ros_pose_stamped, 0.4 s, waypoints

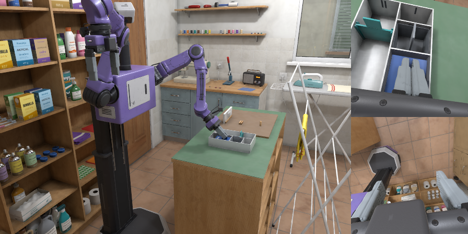R 338 -468 534, 0 0 -100, 0 -100 0, 94. L 526 255 64, 72 2 -70, 3 -100 0, 5. Base. Camera 955 -1131 690, -45 83 -33, 88 47 -2
right_pose: {position: {x: 0.3378, y: -0.4680, z: 0.5342}, orientation: {x: 1.000, y: 0.000, z: 0.001, w: 0.000}}
right_gripper: {position: 0.0940}
left_pose: {position: {x: 0.5259, y: 0.2553, z: 0.0640}, orientation: {x: -0.922, y: -0.011, z: -0.388, w: 0.007}}
left_gripper: {position: 0.0051}
base: {forward: 0.0000, left: 0.0000, turn_left: 0.000}

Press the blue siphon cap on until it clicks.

right_pose: {position: {x: 0.3398, y: -0.4671, z: 0.5343}, orientation: {x: 1.000, y: 0.000, z: 0.000, w: 0.000}}
left_pose: {position: {x: 0.5262, y: 0.2554, z: 0.0685}, orientation: {x: -0.923, y: -0.010, z: -0.384, w: 0.005}}
left_gripper: {position: 0.0002}
base: {forward: 0.0001, left: 0.0000, turn_left: 0.000}
